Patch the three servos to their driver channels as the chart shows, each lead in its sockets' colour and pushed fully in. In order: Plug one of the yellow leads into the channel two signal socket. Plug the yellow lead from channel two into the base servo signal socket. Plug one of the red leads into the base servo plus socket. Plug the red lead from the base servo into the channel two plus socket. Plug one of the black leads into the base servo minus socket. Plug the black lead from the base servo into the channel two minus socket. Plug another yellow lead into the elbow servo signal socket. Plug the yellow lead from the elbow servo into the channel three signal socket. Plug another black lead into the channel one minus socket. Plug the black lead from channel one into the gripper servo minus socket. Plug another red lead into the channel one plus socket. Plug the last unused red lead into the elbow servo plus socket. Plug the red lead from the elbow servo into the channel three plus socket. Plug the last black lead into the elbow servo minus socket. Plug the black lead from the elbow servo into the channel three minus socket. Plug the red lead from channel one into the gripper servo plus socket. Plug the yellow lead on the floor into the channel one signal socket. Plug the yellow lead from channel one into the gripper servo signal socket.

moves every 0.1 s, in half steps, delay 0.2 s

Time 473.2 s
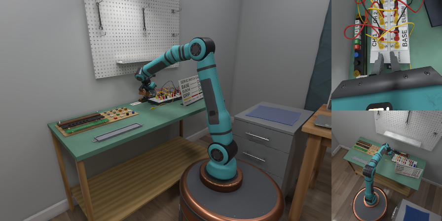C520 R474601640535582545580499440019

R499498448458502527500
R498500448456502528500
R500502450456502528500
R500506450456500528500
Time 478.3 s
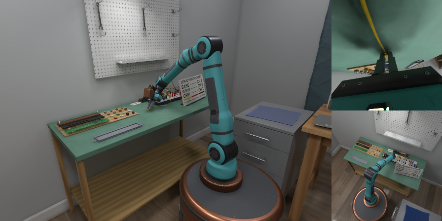C520 R462621597455577455571500430010

R497500494500502500500
hold
hold
hold
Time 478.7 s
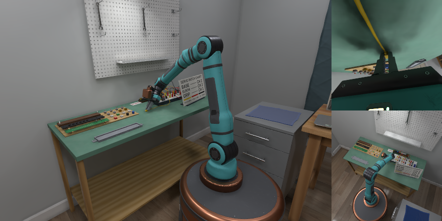C520 R461621595454576455570500429010

R500498497500500500510
R500498497500500500505
hold
hold
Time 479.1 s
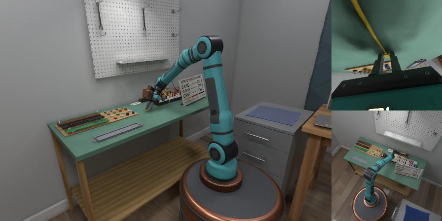C520 R461621595454576455570500429015

hold
hold
R501496499495500506500
R503494500488500513500
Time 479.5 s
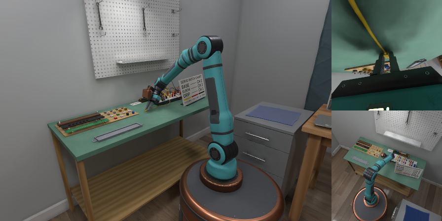C520 R460621595454576455570500429015

R503494500479500522500
R501494501474500528500
R501496501474500528500
R501496501477500525500
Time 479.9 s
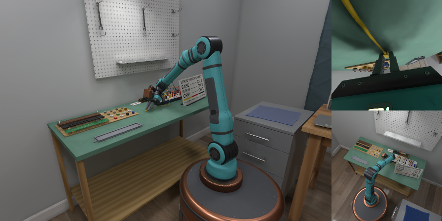C520 R461621595447567448570500429015

R500496500484500517500
hold
hold
hold
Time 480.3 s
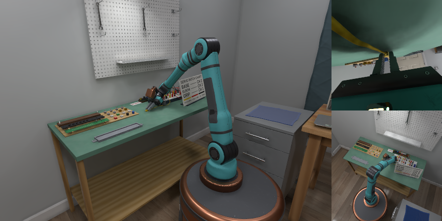C520 R461621595440555442570500428015

hold
hold
hold
R500498497
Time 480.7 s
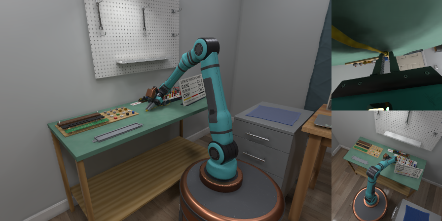C520 R461621595440555442570500429015

hold
hold
R500498497500500500485
hold
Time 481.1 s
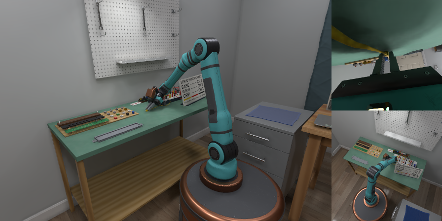C520 R461621595440555442570500429015

hold
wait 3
R502478504500500500504
R502456513501500499500
R502430532508498494500
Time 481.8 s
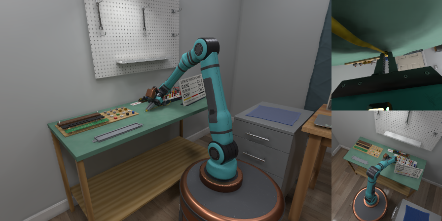C520 R461620595440555441570500429010

R503412549517496488500
R505398568525494482500
R506390580532494478500
R510386590535492475500
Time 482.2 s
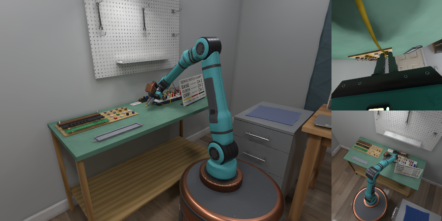C520 R461608602444562444571501430010

R514388596538492473500
R526396604540492472500
R539406609542492471500
R556420614542492472500
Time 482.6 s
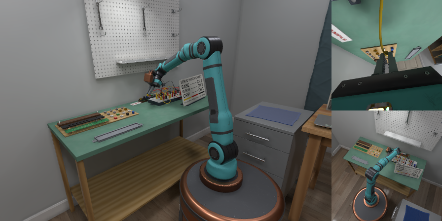C520 R463591617456579456575504434010

R571436616543490470500
R585454617543490471500
R594468614544490469500
R604482612544490468500
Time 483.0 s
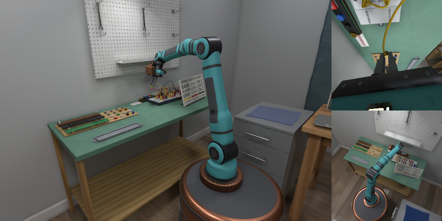C520 R473580636471592474579507439010

R609490608544490469500
R611498605544490468500
R613502604544490469500
R614506602544490468500
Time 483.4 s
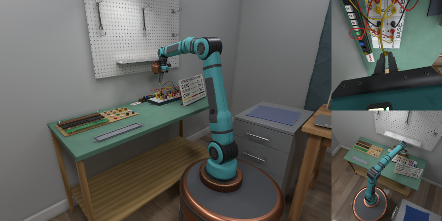C520 R489578653488599496583508445010

R615512600545492469500
R618524594544492469500
R618540584543490470500
R609568558542490469500
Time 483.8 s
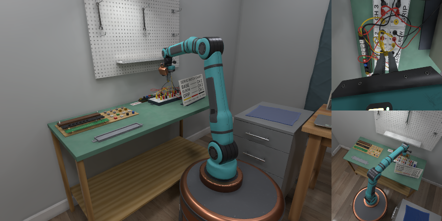C520 R508579670504598519587506451010

R593592534541490471500
R565606512538490474500
R538608501533492477500
R516596497523494482500
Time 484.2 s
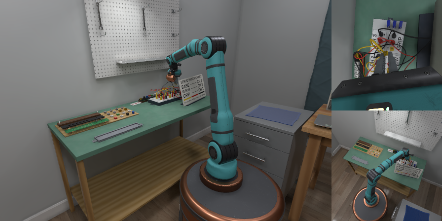C520 R523592678517590540590502456010

R505578496
R500554496
R500530496
R500514496
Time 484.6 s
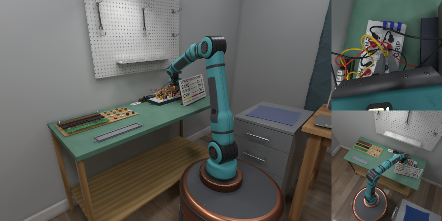C520 R525605678523584549591500458010

hold
hold
R501498497
hold
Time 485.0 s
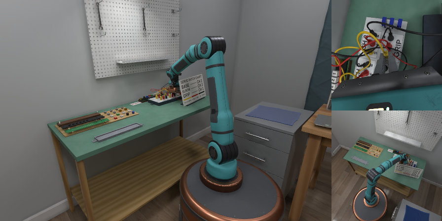C520 R525608678523584549591500459010

hold
hold
R499498498502500499490
R497502497504500500500
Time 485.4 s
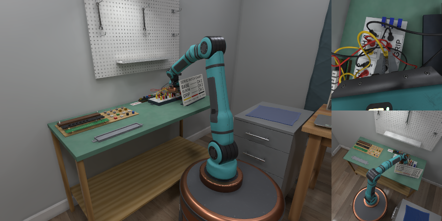C520 R525608678523584549591500458010

R497504497
R498508496
R498510496
R498514496
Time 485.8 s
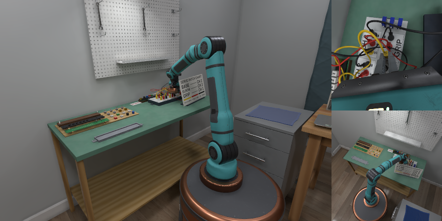C520 R525608678523583551591500459010

R499514498
R501514497
R501516497
R500516496
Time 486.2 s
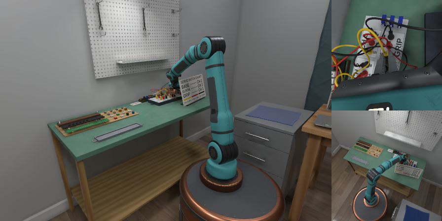C520 R525611678523583552591501459010

R500516496
R500518496
R501522497
R501526497
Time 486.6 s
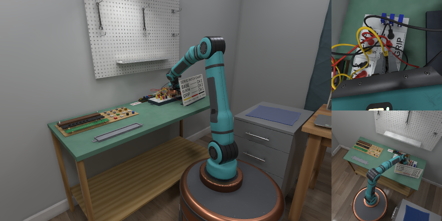C520 R525612678523582552591501459010

R501520497
R499498498500500500500
R499498498498500501500
hold
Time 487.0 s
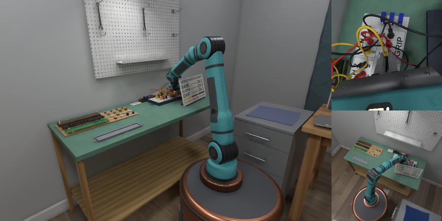C520 R525613678523582553591501459010

hold
hold
hold
R501496497
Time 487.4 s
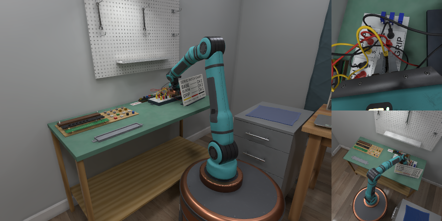C520 R525613678523582552591501458010

hold
hold
hold
R499496498500500500510
R499496498500500500509
